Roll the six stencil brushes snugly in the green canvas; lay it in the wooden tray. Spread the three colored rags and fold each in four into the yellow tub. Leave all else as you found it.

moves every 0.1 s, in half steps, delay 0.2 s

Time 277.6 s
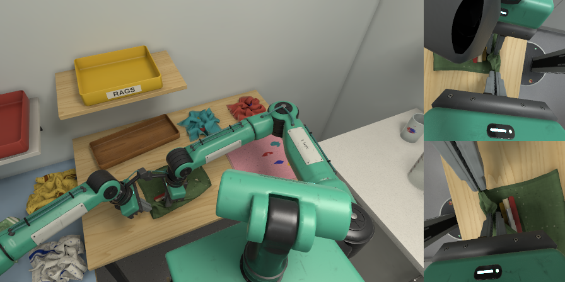C548 R464721375473596489462500592008e563659420 L450712367540590517538501408002e367657287

hold
R502502498500500500497
R502498500
hold
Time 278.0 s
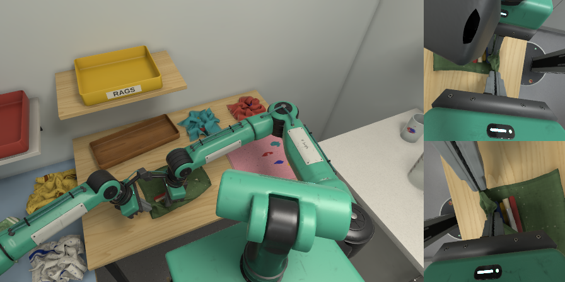C548 R464722375473596489462500592003e562660420 L450712367540590517538501408002e367657287

R502498500500500500504
R502498498
hold
hold
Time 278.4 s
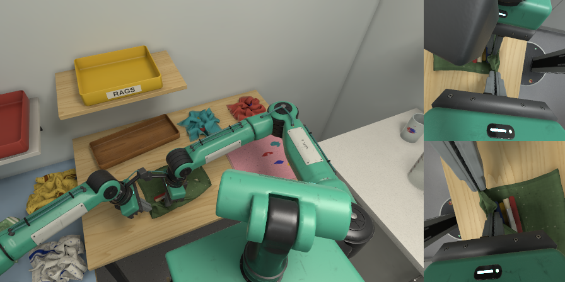C548 R464722375473596489462500592002e562660420 L450712367540590517538501408002e367657287

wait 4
R504498500
hold
hold
L502498498
R504492500 L504498496
R504486498 L506498492498500500500
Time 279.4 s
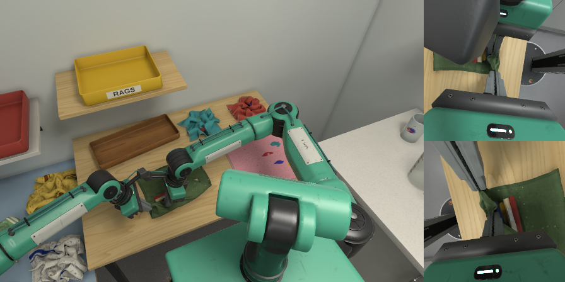C548 R464722375473596489462500592002e563660420 L450712367540590517538501408002e367657287

R506480496 L505498490
R506478494 L505498488
R506478492 L507500488502500500500
R507482490 L507500488504500502500
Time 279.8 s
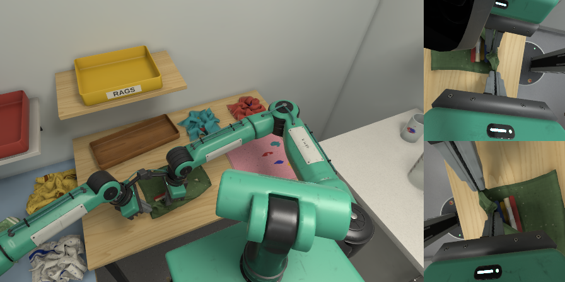C548 R464719375473596489462500592002e563658420 L450712366540590517538500408002e367657287

R509486488502500502500 L507502490
R509490486504500504500 L507502490504500502500
R509492482504500504500 L507504490504500502500
R509494482504500502500 L505504490
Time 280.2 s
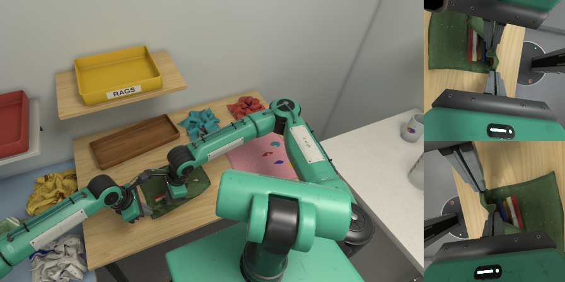C548 R465715373472596490462499592002e563656420 L451712363540590518538502408002e367657285

R509496484504500502500 L506504492502500502500
R507498488 L504504494
hold
R504498498
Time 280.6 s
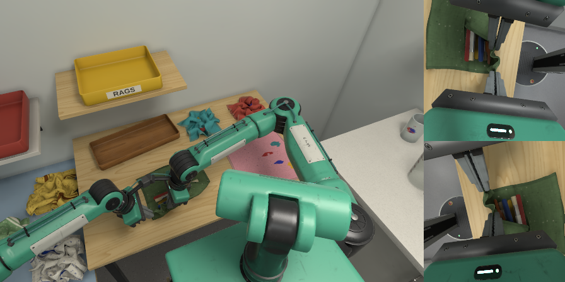C548 R467715370471595493462495592002e563655420 L452714362539590521538505408002e367658284

hold
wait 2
R506500496500500498500 L504500496
R508502492500500496500 L504500494
R509504490498500496500 L504502492500500498500
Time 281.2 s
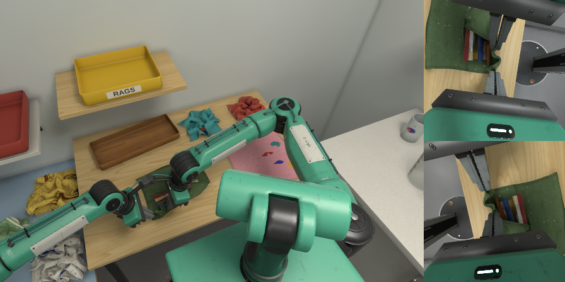C548 R467715369471595493462495592002e563655420 L452714362539590521538505408002e367658283

R510504492498500496500 L504502492
R508502496 L504500494
hold
hold
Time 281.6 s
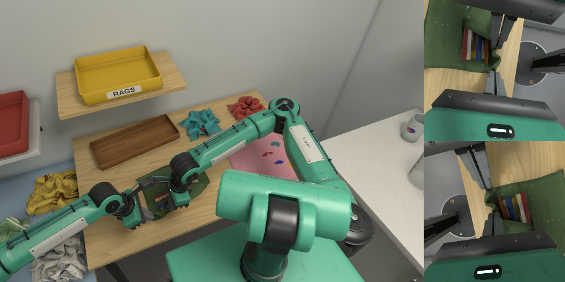C548 R469716368474596492462497592002e562655420 L452715360540590520538504408002e367659282

hold
R502498498500500500510
R502498498500500500507
hold
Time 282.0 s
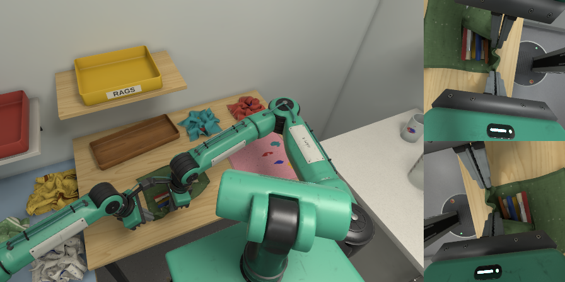C548 R469716368474596492462498592002e562655420 L452715360539590520538504408002e367659282

hold
R502502500
R504508500
R504514498
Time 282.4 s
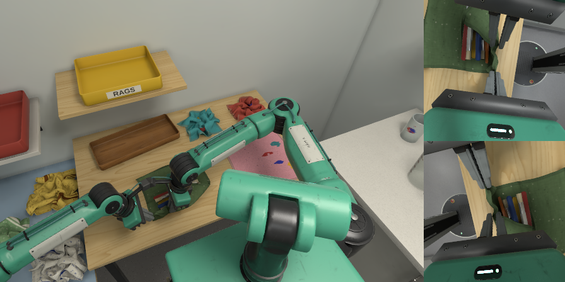C548 R469716367474596492462498592009e562655420 L452715360539590520538504408002e367659282

R504518498500500498500
R504520500498500498500
R504522500498500498500e498510500
R506522500
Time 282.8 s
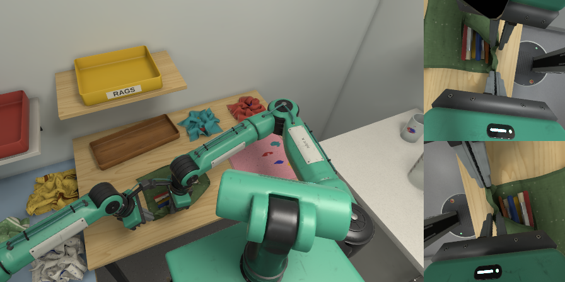C548 R469719367475596491462498592009e562657420 L452715360539590520538504408002e367659282

R506520498500500498500
R504516498
R502512498
R502506500
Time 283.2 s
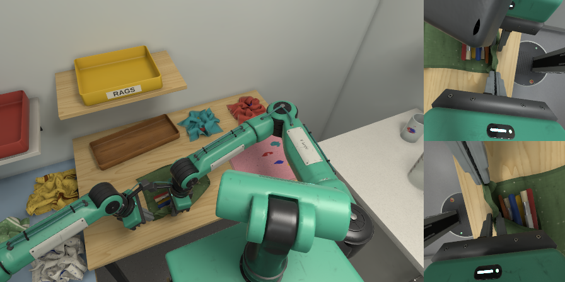C548 R469724368476597490462500592009e562659420 L452715360539590520538504408002e367659282

hold
hold
hold
R510498502500500498500 L504500498498500502500
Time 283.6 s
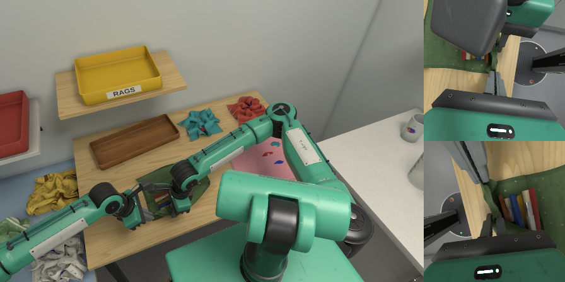C548 R469726368476597490462500592009e561660420 L452715360539590520538504408002e367659282

R516500503 L504500498498500504500
R522500507502500496500 L504500498496500508500
R526500509502500496500 L502500498496500510500
R528500509502500496500 L502500498496500510500
R528500509502500494500 L502500498496500508500
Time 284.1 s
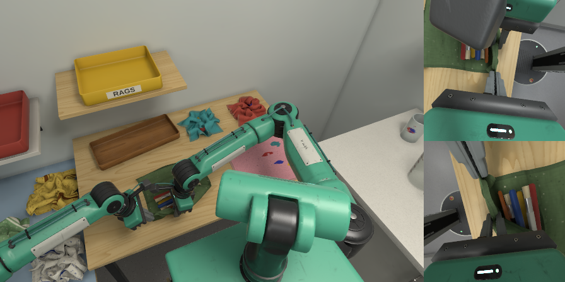C548 R472726368478597491462500592009e563660420 L452715360537591519538504408002e367658284

R528500509502500494500 L502498498496500508500e505490524
R527500511502500496500 L502498498496500510500
R529500511502500496500 L504498500496500510500
R528500509502500496500 L504498500496500510500
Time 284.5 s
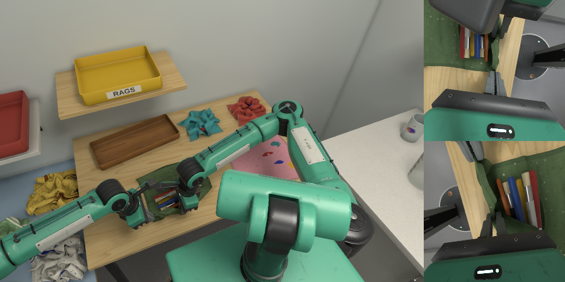C548 R478726371482598492462501592009e567659421 L452715360531594516538503408002e367657288

R529498511504500496500 L502498500496498508500
R529500511504500494500 L502498498496498508500
R526500509 L502498498496500508500
R522498509502500496500 L502498498496500508500
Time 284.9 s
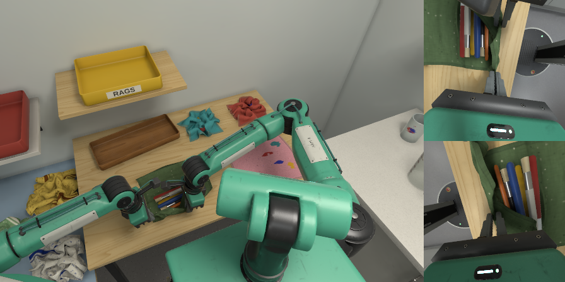C548 R483726373485599494462500592009e571658422 L452715360524596514538504408002e368655293

R518498507 L502498500496500506500
R514498503 L502498500498500506500
R508500502500500498500
hold
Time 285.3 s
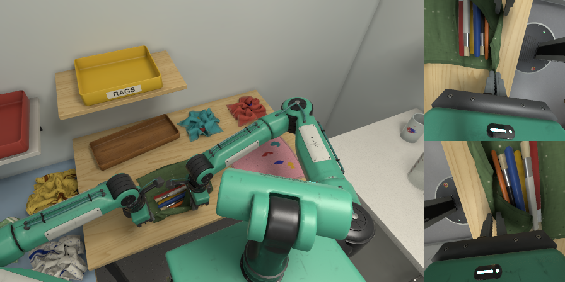C548 R488726375488599495462500592009e575657422 L452715360519598511538503408002e369654297

hold
hold
R502488498500500500515 L506500494502500500500
R502478498502500500500 L506504492504500500500
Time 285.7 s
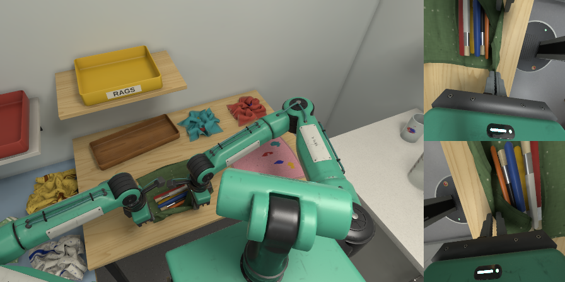C548 R489727376489599495462501592009e575657422 L452715360517598511538504408002e369654298

R502470496 L505506488508500502500
R500468496502500498500 L507508486510500504500
R494468498502498498500 L507510486510500504500
R488470499502496498500 L507510486508502502500
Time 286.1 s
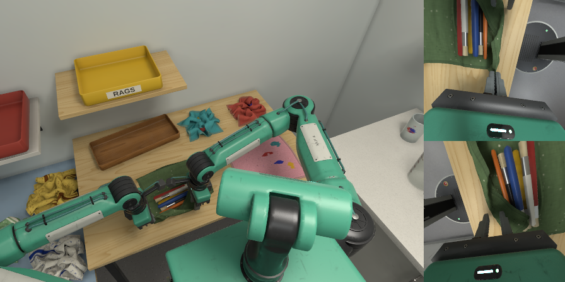C548 R488723375489599496462500592024e575654422 L453716358517598514538507408002e369655296

R478474499502494496500 L507512486508502502500
R472478499502494496500 L507512488508500502500
R468486502502494496500 L505512490508500502500
R470494503502494496500 L505512490506500500500
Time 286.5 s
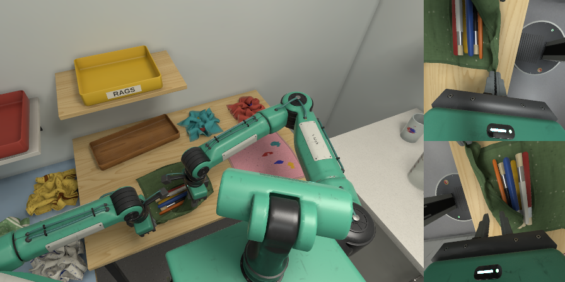C548 R485717375492600497459500591024e571650421 L454719355515597520537513408002e368657294

R470500503502494498500 L506512494504500500500
R474500501502494500500 L504508498504500500500
R486500501
R496498500500498500500
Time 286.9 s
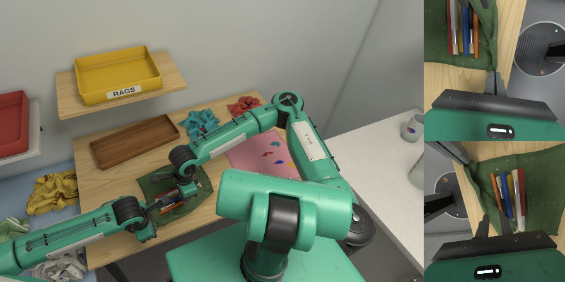C548 R478715376495600497455500589024e563649420 L455722354515596525538518409002e368659292

hold
hold
R519500513494502496510
R534500530488504491500e538504508
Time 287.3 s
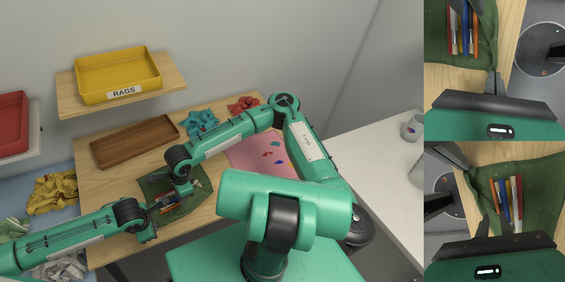C548 R476715376495600498453500588024e561650420 L455722354515595526538518409002e368659292

R544498546479506487500
R551498554475506483500
R549500554473506481500
R545502550471506483500
